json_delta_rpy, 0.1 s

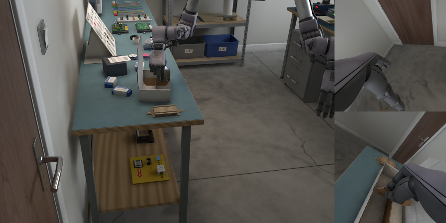R 431 -287 70, 3 5 -100, 97 25 4, 0, tips 14 38 124, 21 50 125, 5 52 124, -12 42 56, -28 40 51. L 593 424 146, 0 0 -100, -100 0 0, 96, tips 15 12 123, 26 -105 124, 5 -106 125, -16 -106 122, -40 -102 103. Base. Camera 1836 276 771, -81 -31 -51, -36 93 0

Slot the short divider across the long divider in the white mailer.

{"right": {"position": {"x": -0.2, "y": -0.1, "z": -4.9}}}
